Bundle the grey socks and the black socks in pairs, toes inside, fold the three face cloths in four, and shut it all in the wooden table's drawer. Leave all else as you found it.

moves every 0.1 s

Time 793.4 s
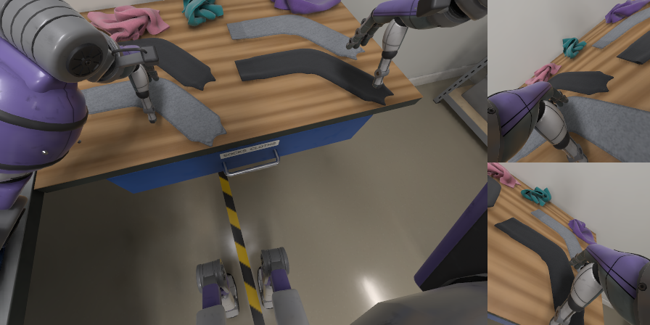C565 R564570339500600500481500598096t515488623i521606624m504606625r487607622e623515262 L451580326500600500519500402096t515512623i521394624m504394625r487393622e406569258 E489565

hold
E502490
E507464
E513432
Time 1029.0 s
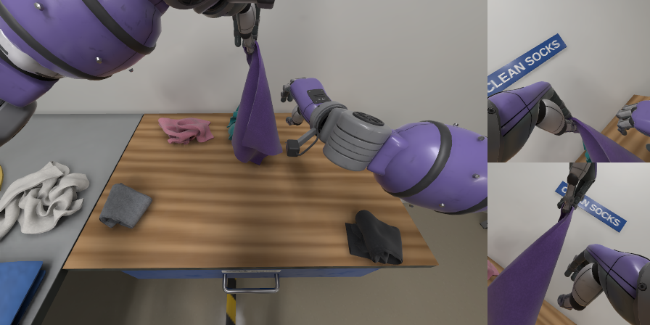C549 R532572353488577563486436575036t515521625i521573626m504572625r488573621e610559273 L508537357514591540470542414000t516460625i517447626m503453625r487453622e426532298 E500550

R506500496500501501500
R510501492500502503500
R515503488500503505500
R519505485500504506500
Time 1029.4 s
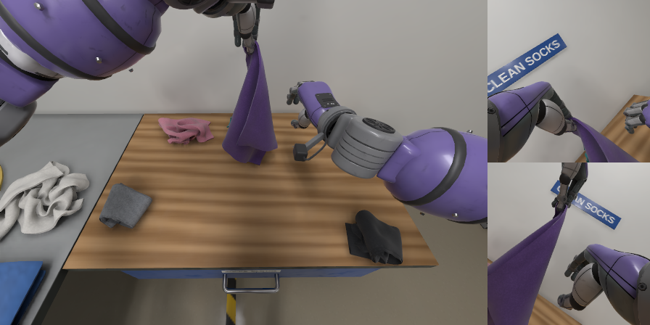C549 R536572350486576563490435576036t515521625i521573626m504572625r488573621e614558268 L508537357514591540470542414000t516460625i517447626m503453625r487453622e426532298 E500550

R520506484500504506500
R520509485500505507500
R520512486500507510500
R518514488500508512500e509501481
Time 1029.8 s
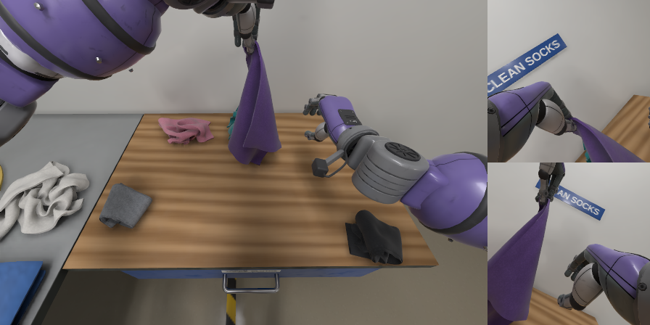C549 R545576343483574565504435576036t515521625i521573626m504572625r488573621e620558258 L508537357514591540470542414000t516460625i517447626m503453625r487453622e426532298 E500550

R516516490500508512500e506502485
R513516491500507510500e504503487
R509513494500506507500
R506509497500504505500
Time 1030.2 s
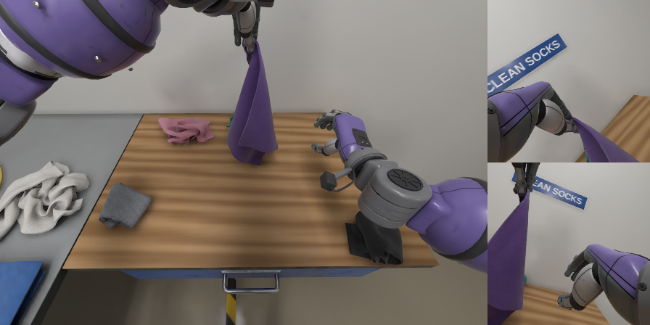C549 R550582339478571567522437574036t515521625i521572626m504572625r488573621e622559252 L508537357514591540470542414000t516460625i517447626m503453625r487453622e426532298 E500550

hold
hold
hold
hold
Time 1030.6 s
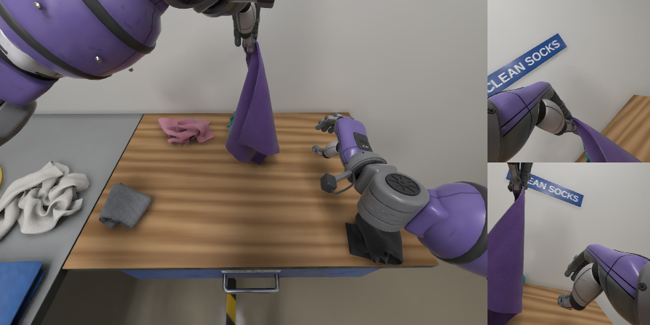C549 R551583339478571567525437574036t515521625i521572626m504572625r488573621e622560252 L508537357514591540470542414000t516460625i517447626m503453625r487453622e426532298 E500550

hold
hold
hold
hold
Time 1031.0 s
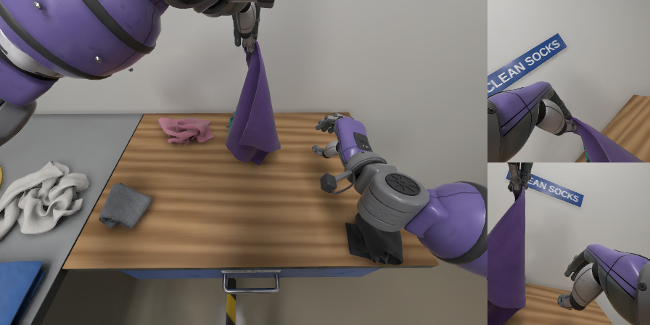C549 R551583339478571567525437574036t515521625i521572626m504572625r488573621e622560252 L508537357514591540470542414000t516460625i517447626m503453625r487453622e426532298 E500550

hold
hold
hold
hold
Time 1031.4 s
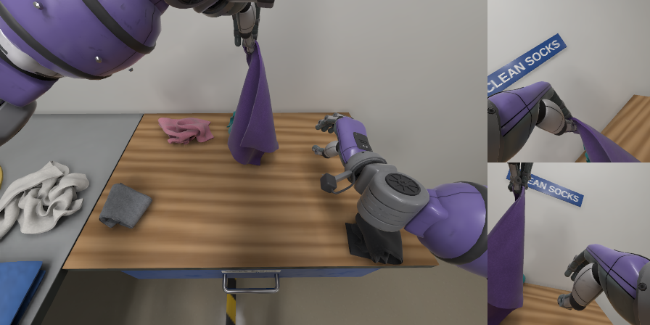C549 R551583339478571567524437574036t515521625i521573626m504572625r488573621e622560252 L508537357514591540470542414000t516460625i517447626m503453625r487453622e426532298 E500550

hold
hold
hold
hold
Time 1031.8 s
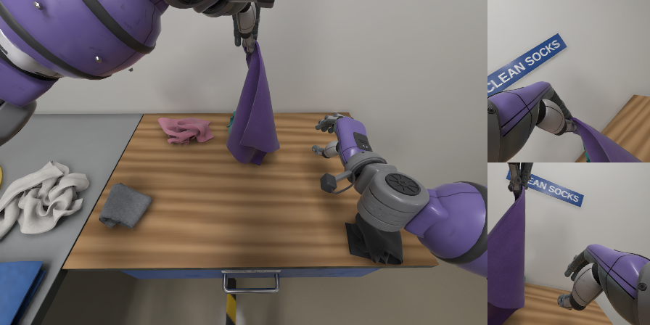C549 R551583339478571567524437574036t515521625i521572626m504572625r488573621e622560252 L508537357514591540470542414000t516460625i517447626m503453625r487453622e426532298 E500550

hold
hold
hold
hold
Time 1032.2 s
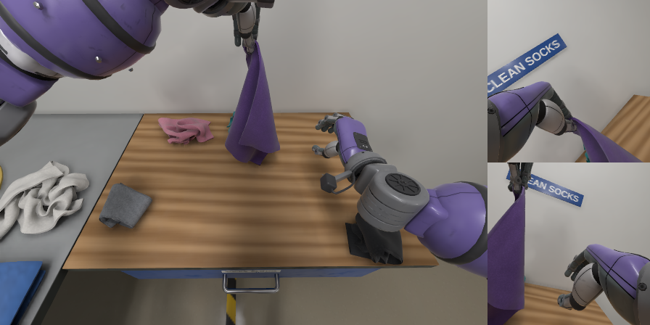C549 R551583339478571567524437574036t515521625i521572626m504572625r488573621e622560252 L508537357514591540470542414000t516460625i517447626m503453625r487453622e426532298 E500550

hold
hold
hold
hold
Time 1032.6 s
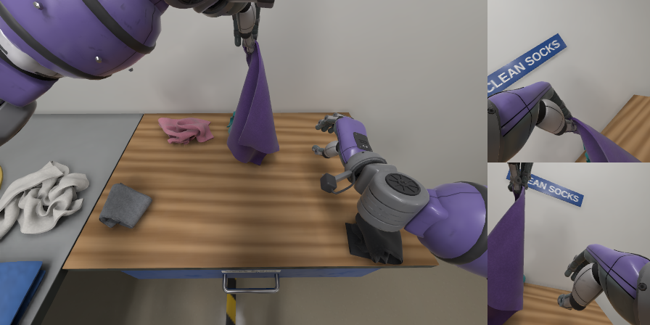C549 R551583339478571567524437574036t515521625i521572626m504572625r488573621e622560252 L508537357514591540470542414000t516460625i517447626m503453625r487453622e426532298 E500550

hold
hold
hold
L500499500500502500500
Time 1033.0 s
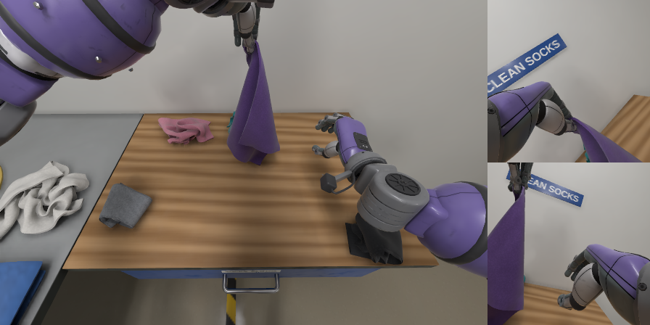C549 R551583339478571567524437574036t515521625i521572626m504572625r488573621e622560252 L508537357514591540470542414000t516460625i517447626m503453625r487453622e426532298 E500550

L501498499500505500500
L501497499500508500500
L501497499500510500500
L501496498500512500500
